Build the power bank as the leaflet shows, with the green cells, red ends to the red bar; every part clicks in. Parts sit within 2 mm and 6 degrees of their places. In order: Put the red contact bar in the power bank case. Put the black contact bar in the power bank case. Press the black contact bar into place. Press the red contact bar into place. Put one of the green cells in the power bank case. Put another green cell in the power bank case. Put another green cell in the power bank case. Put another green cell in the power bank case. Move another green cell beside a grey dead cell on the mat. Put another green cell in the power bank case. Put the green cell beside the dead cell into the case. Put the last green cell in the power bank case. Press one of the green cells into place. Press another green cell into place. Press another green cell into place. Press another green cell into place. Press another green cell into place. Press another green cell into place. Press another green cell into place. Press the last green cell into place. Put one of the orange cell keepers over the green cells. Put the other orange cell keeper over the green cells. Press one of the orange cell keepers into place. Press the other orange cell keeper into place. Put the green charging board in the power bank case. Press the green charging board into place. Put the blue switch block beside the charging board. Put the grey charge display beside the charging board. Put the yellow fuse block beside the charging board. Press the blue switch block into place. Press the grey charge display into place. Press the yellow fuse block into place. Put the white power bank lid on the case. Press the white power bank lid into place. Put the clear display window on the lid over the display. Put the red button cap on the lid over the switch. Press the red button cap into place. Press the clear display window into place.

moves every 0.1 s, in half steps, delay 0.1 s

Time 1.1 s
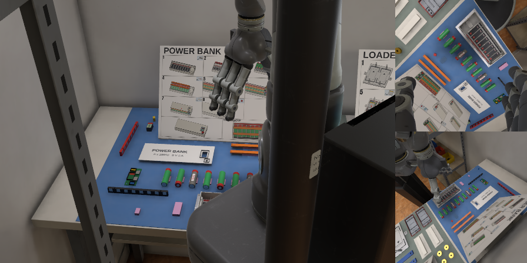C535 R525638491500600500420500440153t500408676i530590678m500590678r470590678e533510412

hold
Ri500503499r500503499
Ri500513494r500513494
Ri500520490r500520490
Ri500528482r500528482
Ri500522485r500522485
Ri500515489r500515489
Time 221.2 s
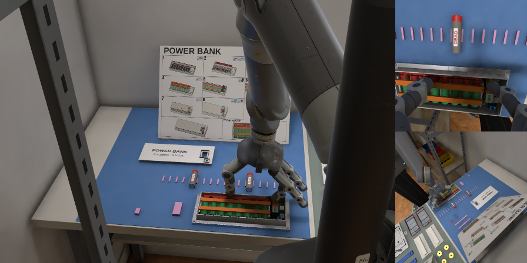C535 R526698469491600502598509484094t500439676i530624657m500556678r470624657e522546416

R497472500
R500464500t500510499m500489494
R500472503t500510492m500488484
R488492520500500503500t500511486m500488485
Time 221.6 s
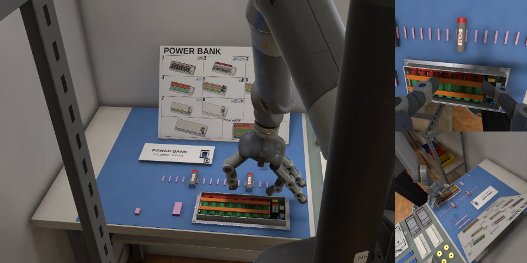C535 R525692469485599502598515485066t500452674i530624657m500541671r470624657e527542413

R477504541499500498500t500512483m500489489
R467508557499500496500t500511488m500490497
R460508568499500493500m500494499
R454508576499500493500t500505498m500495500
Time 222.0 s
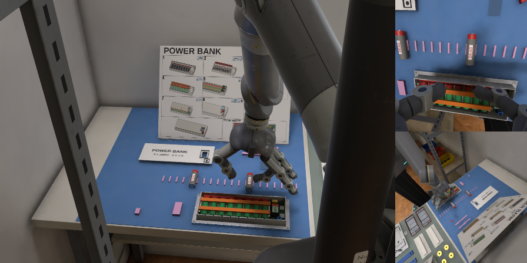C535 R518693481488599501598512485038t500467658i530624657m500528660r470624657e520548417

R454508578499500493500t500503500m500495500
R455508577501500492500t500505501
R455508577502500493500t500507501
R454510576500500494500t500504500i500499501m500498499r500499501
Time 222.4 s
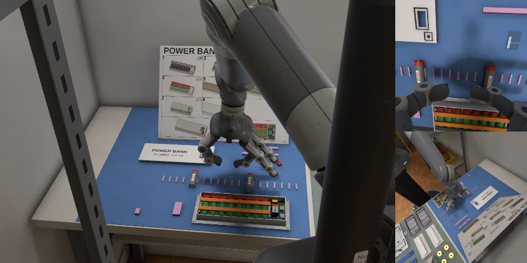C535 R508695498494600500599506485028t500471658i530624657m500523660r470624657e510561423

R458510577500500494500i500501500m500499500r500501500
R457508576500500494500t500499500m500498499r500500501
R457508570500500494500t500501499i500497503m500495498r500496503
R465510561500500494500t500501500i500499500m500499500r500499500
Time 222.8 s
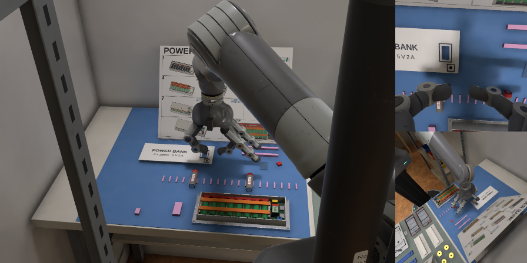C535 R498697514499600499599501484025t500473658i530624658m500521659r470623658e506577430

R473510549502500496500t500502500m500502501
R482512531i500503497
R492512515r500502499
R497508505r500501500
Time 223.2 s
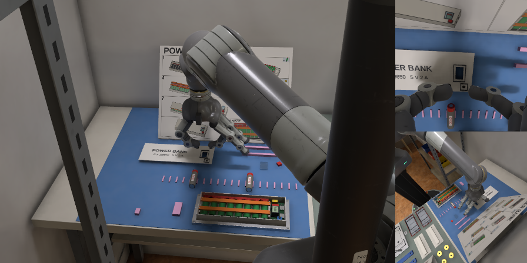C535 R494699522502600499599498484025t500475658i530621660m500522660r470625657e506587434

hold
Ri500504496
hold
R500502500i500504496
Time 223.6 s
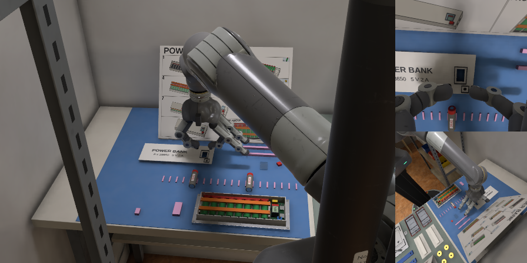C535 R494700522501600500599499484025t500475658i530622660m500523660r470625657e506587434

R501520507i500503497
R502536514
R502538512
R500528506
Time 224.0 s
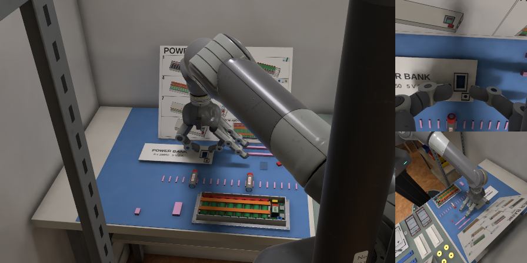C535 R494706524501600499599499484025t500475658i530621660m500523660r470625657e506593437

Ri500503497
R501502502
hold
Ri500503497
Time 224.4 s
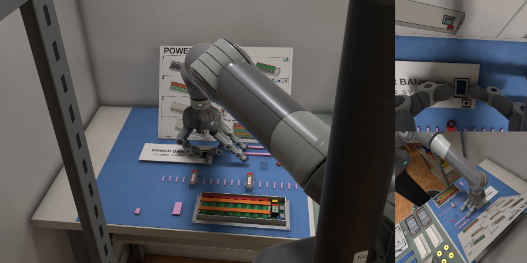C535 R494707524501600500599499484025t500475658i530620661m500523660r470625657e507594437

Rt500504500i500505496m500496500
Rt500505500m500495500
Rm500495500
Rt500504500m500499500
Rt500499500i500502498m500498499
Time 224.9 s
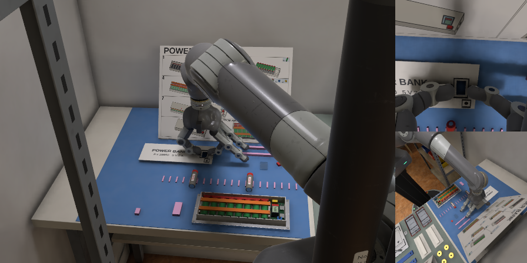C535 R494707524501600500599499484018t500479658i530623659m500520661r470625657e507594437

Rt500501498i500499500m500495497r500498502
Rt500502498i500495504m500492496r500493506
Rt500503498i500492506m500492496r500491508
Rt500505498i500493505m500491496r500491507
Ri500495503r500492506
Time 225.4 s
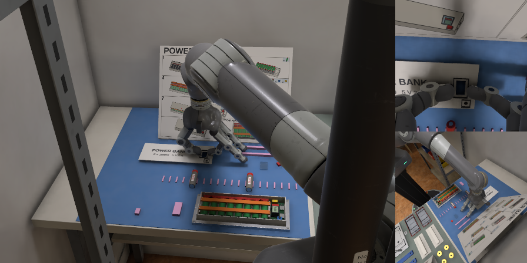C535 R494707524501600500599499484018t500478658i530613667m500519660r470618663e507594437

Ri500498502r500493505
Rr500497502
hold
hold
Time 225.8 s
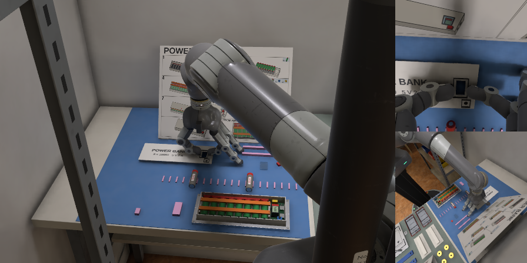C535 R494707524501600500599499485018t500478658i530607671m500519660r470606671e506594437

R500498500i500499500r500502499
R500494500
R500490500i500498501
R500488500i500495503
